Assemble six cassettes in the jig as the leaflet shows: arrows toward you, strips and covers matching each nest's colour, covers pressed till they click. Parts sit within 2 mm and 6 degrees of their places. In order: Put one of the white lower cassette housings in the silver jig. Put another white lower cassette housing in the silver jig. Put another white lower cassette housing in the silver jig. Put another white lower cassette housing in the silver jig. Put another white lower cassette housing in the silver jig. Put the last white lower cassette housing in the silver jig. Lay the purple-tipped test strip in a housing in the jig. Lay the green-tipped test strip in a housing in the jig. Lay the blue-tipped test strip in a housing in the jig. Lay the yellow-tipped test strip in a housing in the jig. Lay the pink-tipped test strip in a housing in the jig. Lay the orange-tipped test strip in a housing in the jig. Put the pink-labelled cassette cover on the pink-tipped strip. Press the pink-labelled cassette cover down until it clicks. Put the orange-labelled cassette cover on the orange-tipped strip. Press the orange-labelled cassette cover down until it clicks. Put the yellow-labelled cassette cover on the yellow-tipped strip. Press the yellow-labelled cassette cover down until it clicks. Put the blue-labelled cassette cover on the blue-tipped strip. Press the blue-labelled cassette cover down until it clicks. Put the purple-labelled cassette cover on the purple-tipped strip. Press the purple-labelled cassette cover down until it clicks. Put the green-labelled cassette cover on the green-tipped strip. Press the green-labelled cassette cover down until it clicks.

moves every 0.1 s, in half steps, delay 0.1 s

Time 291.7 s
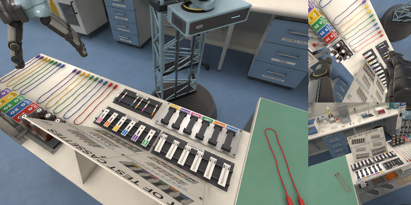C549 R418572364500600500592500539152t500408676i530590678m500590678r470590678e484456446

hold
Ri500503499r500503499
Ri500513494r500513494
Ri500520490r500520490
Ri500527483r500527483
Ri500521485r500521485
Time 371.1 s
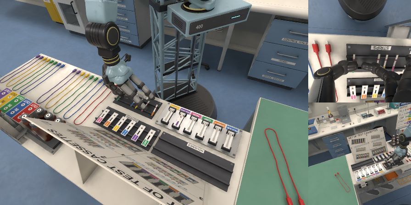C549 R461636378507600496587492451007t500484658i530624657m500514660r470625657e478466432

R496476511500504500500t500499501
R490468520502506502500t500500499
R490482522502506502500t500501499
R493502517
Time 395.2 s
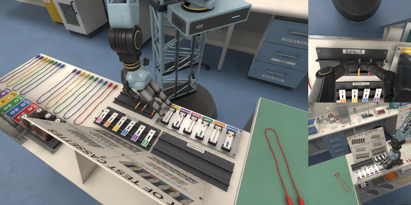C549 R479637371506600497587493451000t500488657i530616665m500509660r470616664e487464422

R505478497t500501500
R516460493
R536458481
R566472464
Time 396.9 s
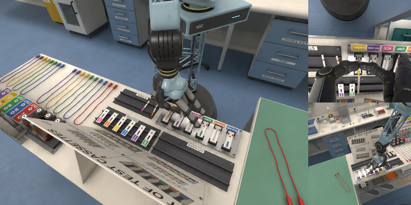C549 R509632354506600497587493450000t500487658i530616664m500509660r470616664e506461411

R500514500
R498516500
R498514502
R500510502
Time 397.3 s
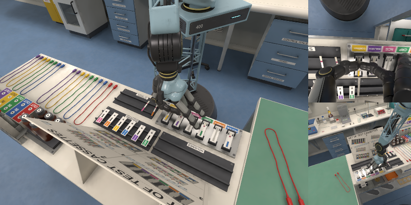C549 R509634354506600497587493450000t500487658i530616664m500509660r470616664e506462409

hold
R500502500
R500502500
hold
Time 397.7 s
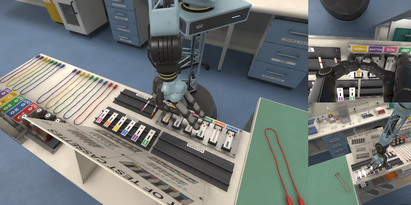C549 R509636354506600497587493450000t500487658i530616664m500509660r470616664e506463408

hold
hold
hold
Rt500501500i500505496m500500499r500504497
Rt500499500m500501500r500505496
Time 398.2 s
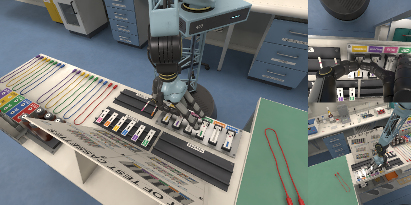C549 R509636354506600497587493450000t500487658i530616664m500509660r470616664e506463408

Rt500498500i500506495m500503500r500505496
Rt500495500i500504496m500505500r500504496
Ri500503497r500503497
Rt500498500
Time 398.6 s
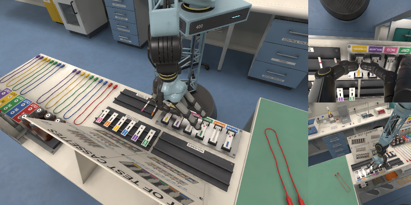C549 R509636354506600497587493450004t500485658i530621661m500513660r470622659e506463408

Ri500505496r500502498
hold
hold
Rr500501500
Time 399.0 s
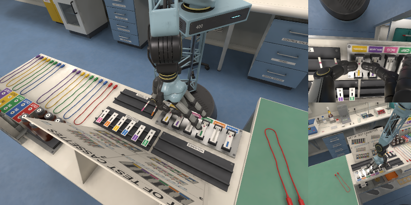C549 R509636354506600497587493450007t500484658i530624658m500514660r470624657e506463408

hold
hold
R500492500
R498484502
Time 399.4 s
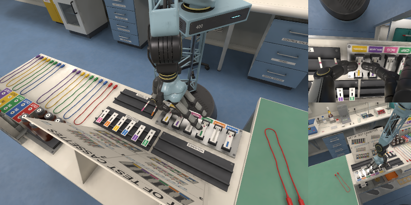C549 R509636354506600497587493450007t500484658i530625657m500514660r470625657e506463408

R484472509
R466466520
R436474536498500498500
R415490549
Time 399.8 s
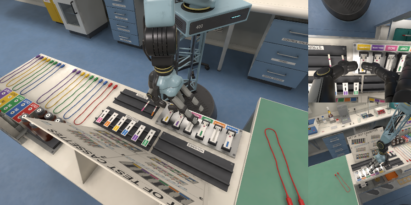C549 R505630357506600497587493451007t500484658i530625657m500514660r470625657e505460413

R411502550
R427508543
R454514528500500500500
R475518515
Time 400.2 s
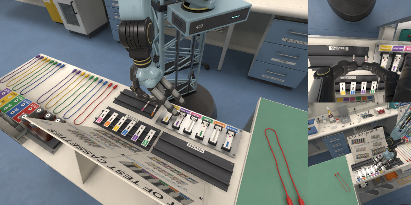C549 R488630366507600496587492451007t500484658i530625657m500514660r470625657e494460423

R491514506
R498506502500500500500
hold
hold
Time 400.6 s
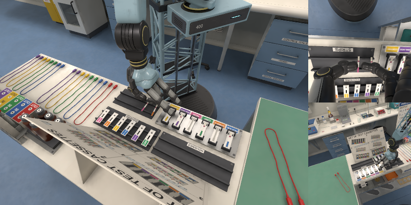C549 R486633368508600496587491451007t500484658i530625657m500514660r470625657e491461423

hold
R500508500
R498518502
R498522502
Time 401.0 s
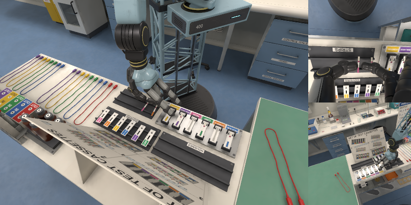C549 R486634368508600496587491451007t500484658i530625657m500514660r470625657e491462423

R500518500
R500512500
R500506500
R500504500
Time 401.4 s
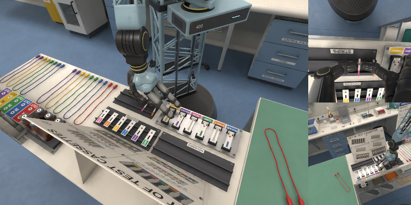C549 R486637368508600496587491451007t500484657i530625657m500514660r470625657e489464420

Rt500499501
hold
Rt500499502
Rt500498502
hold
Rt500498503
hold
Rt500500502m500498500
Rt500504501m500495500
Rm500495500
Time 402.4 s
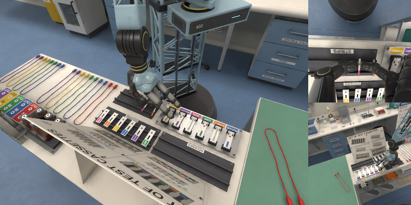C549 R486637368507600496587492451006t500484657i530625657m500514660r470625657e490464420

Rt500504501m500495500
Rt500503501m500496500
Rt500498501m500499500
Rt500499499i500498502m500498498r500498501
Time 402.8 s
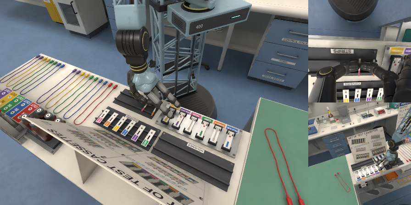C549 R486637368507600496587492451000t500488658i530625657m500510661r470625657e489464420

Ri500496503r500497503
Rt500501500i500496503m500497499r500497503
Ri500497503
Rt500501501i500495504
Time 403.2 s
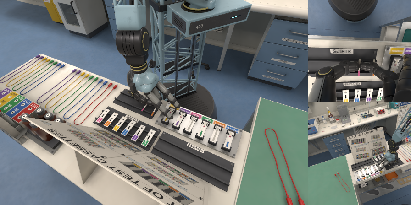C549 R486637368507600496587491451000t500488657i530621660m500509660r470620661e489464420

Rr500499500
hold
R500502502r500498502
R500496502r500497503
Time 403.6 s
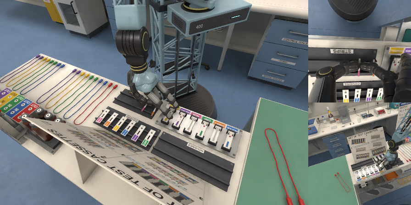C549 R486637368507600496587491451000t500488657i530617664m500509660r470619662e489464420

R502488500
R507472497r500501499
R518460491
R541464475
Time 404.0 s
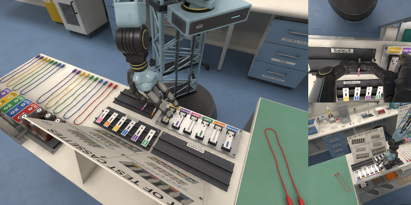C549 R486635367507600496587491451000t500487658i530616664m500509660r470617664e491462422

R567476460
R582492453502500500500
R587498452
R589500450
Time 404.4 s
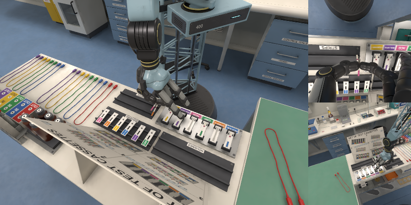C549 R498629361507600496587492451000t500487658i530616664m500509660r470617664e499459419

R589498450500500502500
R587498452
R582500453
R571504459
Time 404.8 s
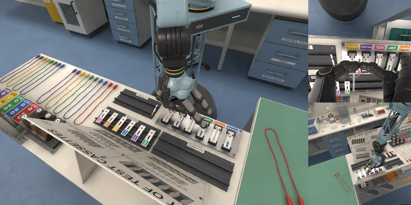C549 R516629350506600496587493450000t500487658i530616664m500509660r470617664e511460410

R557508466
R538512481
R520512490
R507508495
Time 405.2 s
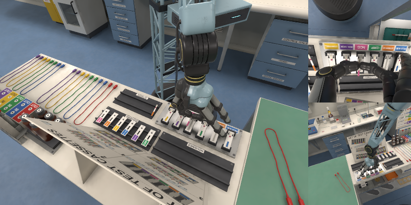C549 R528631343506600497587493450000t500487658i530616664m500509660r470617664e518462403

hold
hold
hold
hold
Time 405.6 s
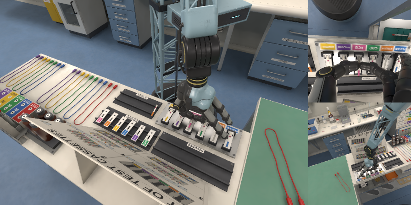C549 R529632343506600496587493450000t500487658i530616664m500509660r470617664e518462402

R500508500
R498514500
R498518500
R500514500
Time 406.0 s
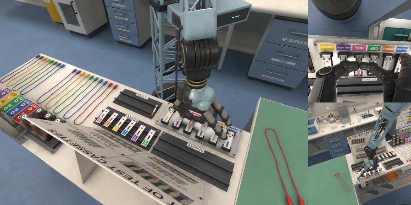C549 R529634343506600496587493451000t500487658i530616664m500509660r470617664e518463401

R500510500
R500506500
hold
hold
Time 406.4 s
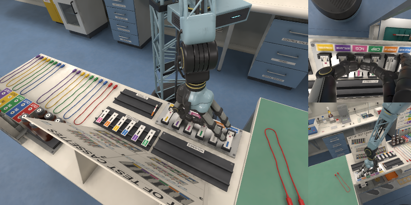C549 R529636343506600496587493450000t500487658i530616664m500509660r470617664e518465400

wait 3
Ri500504497m500500499r500505496
Rt500499500i500506495m500501500r500506495
Rt500496500i500507495m500504500
Rt500495500i500505496m500505500r500504496
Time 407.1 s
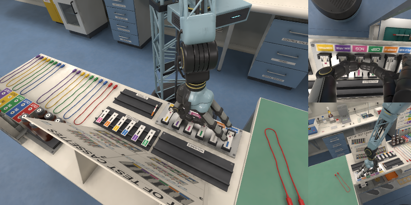C549 R529636343506600496587493451000t500487658i530620661m500510660r470621660e518465400

Rt500497500i500503497
Rr500503497
Ri500501499r500503497
Ri500505496
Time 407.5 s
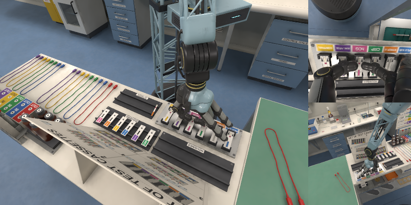C549 R529636343506600496587493451007t500484658i530621661m500514660r470621661e518465400

Ri500505496
Ri500502498r500503497
hold
Ri500501499r500503497
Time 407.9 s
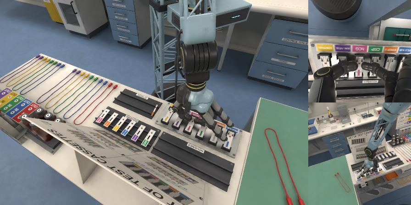C549 R529636343506600496587493451007t500484658i530624658m500514660r470619662e518465400

Rr500503497
R500496500r500503497
R500490500r500503497
R495480503
R484470509r500505496
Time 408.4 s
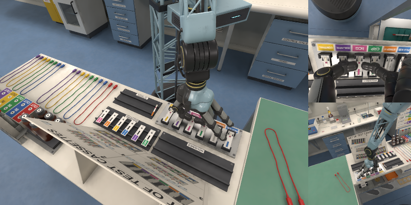C549 R529634343506600496587493451007t500484658i530623658m500514660r470616664e518464400

R463470521500496500500
R440482535500492498500r500506495
R422492544500490498500r500505496
R415498549500490498500r500504496
